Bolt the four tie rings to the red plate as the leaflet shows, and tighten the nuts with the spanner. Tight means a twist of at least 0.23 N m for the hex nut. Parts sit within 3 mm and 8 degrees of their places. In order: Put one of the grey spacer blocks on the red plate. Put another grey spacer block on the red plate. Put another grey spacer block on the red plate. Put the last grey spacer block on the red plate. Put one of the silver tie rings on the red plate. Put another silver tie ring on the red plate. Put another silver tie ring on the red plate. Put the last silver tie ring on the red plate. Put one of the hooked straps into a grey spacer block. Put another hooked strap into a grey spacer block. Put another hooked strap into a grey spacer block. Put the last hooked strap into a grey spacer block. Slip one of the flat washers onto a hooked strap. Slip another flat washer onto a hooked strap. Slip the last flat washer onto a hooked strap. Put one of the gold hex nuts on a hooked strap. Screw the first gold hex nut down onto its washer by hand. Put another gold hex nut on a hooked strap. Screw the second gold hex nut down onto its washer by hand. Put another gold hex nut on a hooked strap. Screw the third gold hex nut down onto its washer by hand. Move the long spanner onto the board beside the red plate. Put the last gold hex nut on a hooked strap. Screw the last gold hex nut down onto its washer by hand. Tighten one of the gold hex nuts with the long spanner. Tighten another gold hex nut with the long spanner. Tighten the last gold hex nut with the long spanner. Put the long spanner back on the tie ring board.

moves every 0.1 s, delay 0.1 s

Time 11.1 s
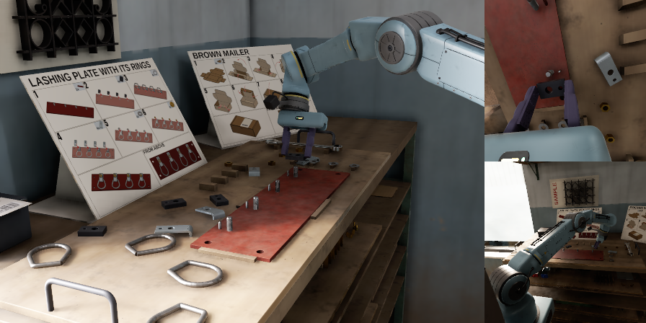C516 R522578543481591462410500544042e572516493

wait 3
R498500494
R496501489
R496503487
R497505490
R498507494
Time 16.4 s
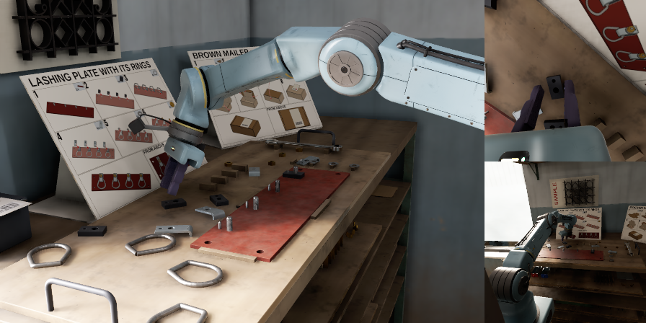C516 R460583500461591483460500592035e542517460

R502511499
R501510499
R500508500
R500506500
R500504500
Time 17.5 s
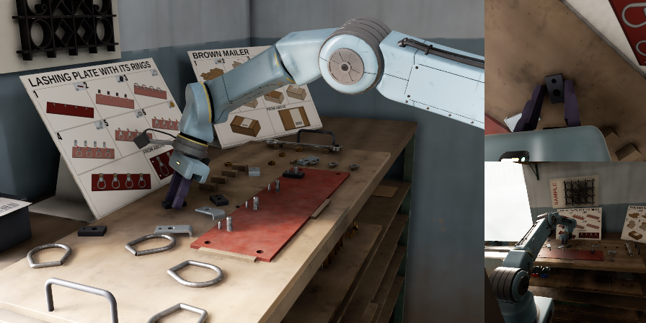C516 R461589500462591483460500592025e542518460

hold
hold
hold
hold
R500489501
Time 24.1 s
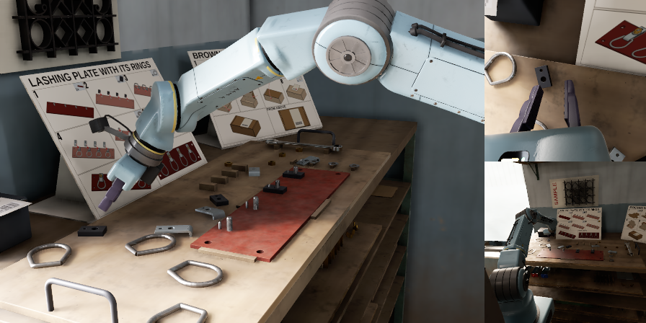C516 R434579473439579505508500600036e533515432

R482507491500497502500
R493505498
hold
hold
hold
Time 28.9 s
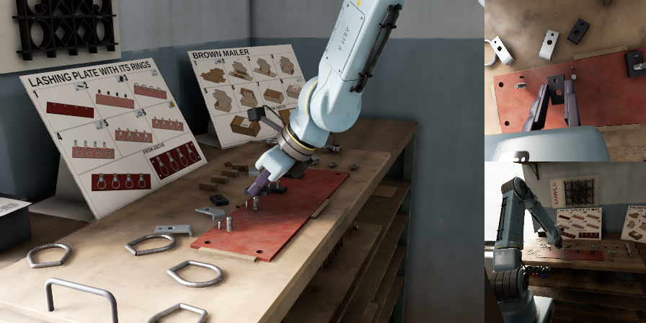C516 R505578482443578527544500590024e560473428

hold
R500500500
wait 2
R498501505
R495501511500500499500
R494501514
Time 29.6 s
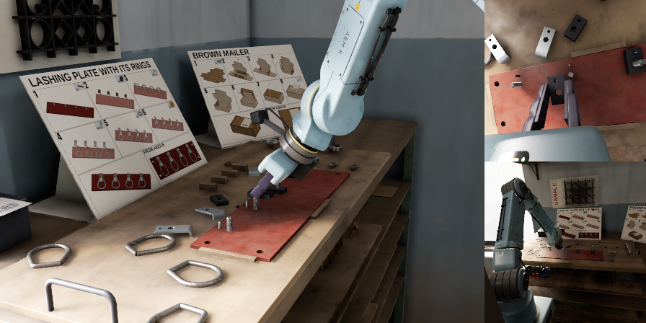C516 R504579484444578528544500590024e559474430

R495501513
R495502511
R496504508500501500500
R498506505
R500508502
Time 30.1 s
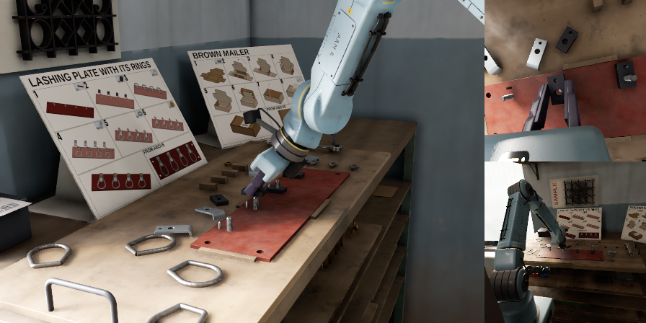C516 R502580490444578528545500589024e558476435

R500509500
R500509499
R500509500
R500509500
R500507500
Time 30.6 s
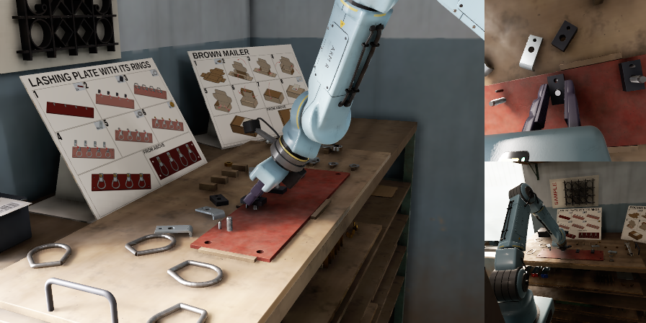C516 R502585490444578528545500589024e554480434

R500505500
R500503500
hold
hold
R500500500500500500510
R500500500500500500509
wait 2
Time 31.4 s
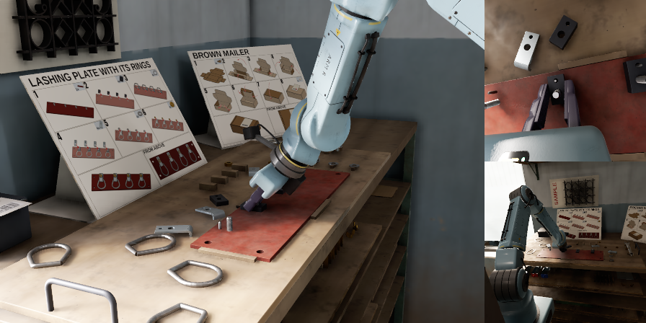C516 R502587490444578528545500589024e553481434

hold
hold
hold
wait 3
R501498501
R501496502500499500520
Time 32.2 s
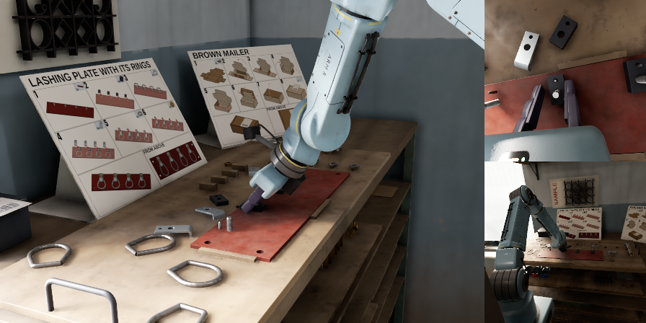C516 R502587490444578528545500589033e553481434

R499488503499498498500
R496481503498496497500
R496484504498495496500
R495493504499495496500
R494498504499495496500
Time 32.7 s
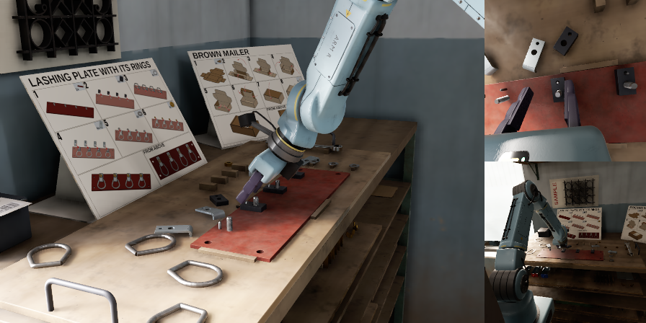C516 R501581492447581523539500592053e562475443

R494498504499494496500
R495498505499495496500e504502512
R495499504499495496500
R495499504499495496500
R495499503498494495500
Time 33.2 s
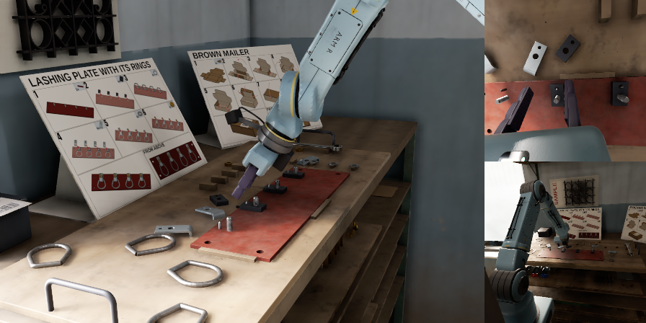C516 R498580494451585516530499595053e562477447

R495499503498494495500
R496499504499495496500
R496499504499495496500
R495499504499495496500
R490499507499490492500
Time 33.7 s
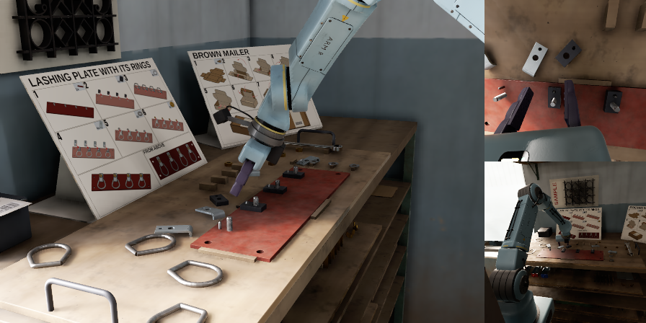C516 R495579496457590509520500598053e557481444

R484500511499483486500
R480501514499479482500
R482501515501481483500
R484501514502482485500
R484501511503483486500
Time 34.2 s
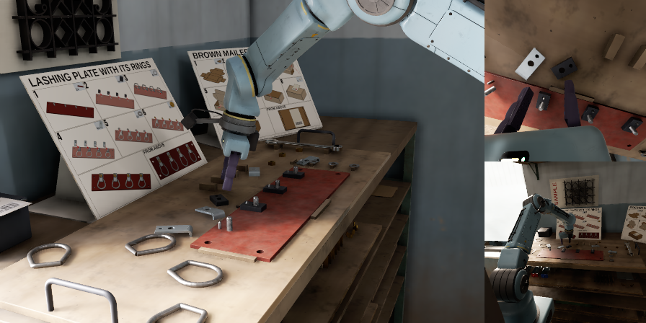C516 R487579503481598498488499599053e545498449

R484502511503484487500
R487506508503487490500
R492510506502492493500
R496507502501496497500
R498503501
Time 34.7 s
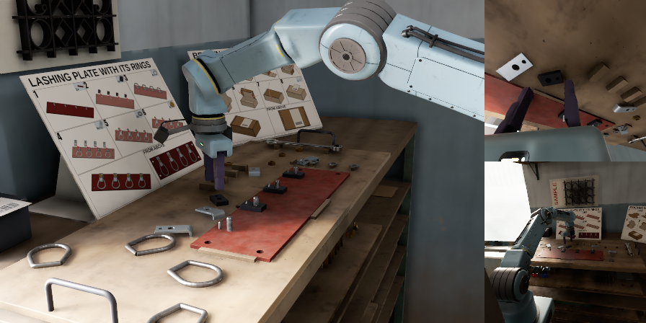C516 R480582507500600500465500594053e540514455

R500500500
hold
hold
hold
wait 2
R504504499
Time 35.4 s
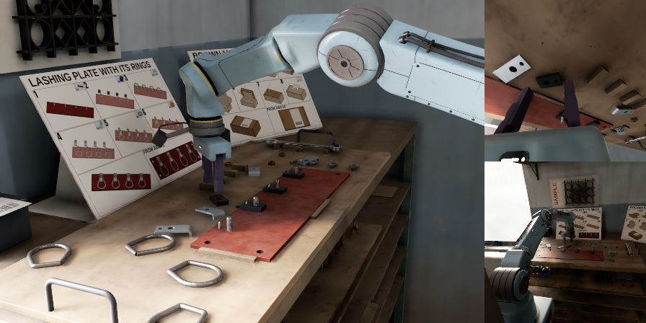C516 R480582507500600500465500594053e540514455

R508507498
R507510497
R505511498
R502511499
R501510500
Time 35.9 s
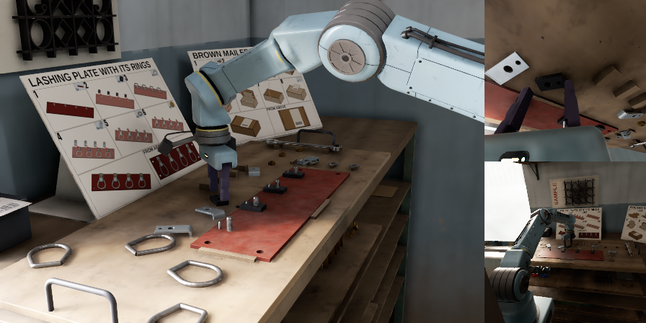C516 R483587506500600500465500594053e540512453

R500508500
R500506500
hold
hold
R500500500500500500460
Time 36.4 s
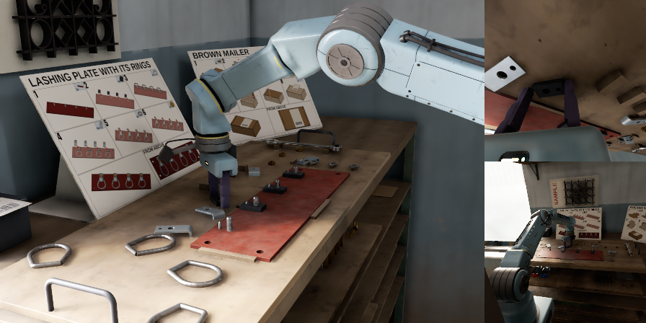C516 R483590506500600500465500594053e540514453

R500500500500500500460
R500500501500500500460
R500500501500500499460
R500500500500500499490
R500500500500500500490
